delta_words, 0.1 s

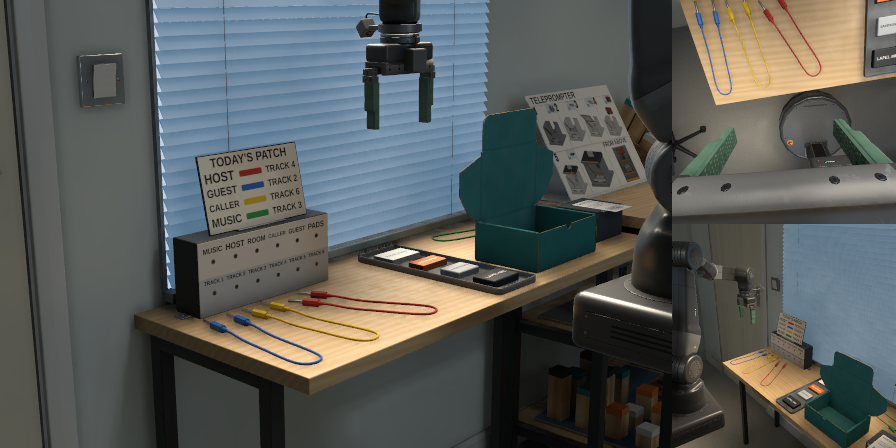R 102 190 1559, 0 100 0, 74 0 67, 110. Base. Camera 552, 0 23 97, 100 1 0

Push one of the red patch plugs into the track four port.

R right 0 B509449501
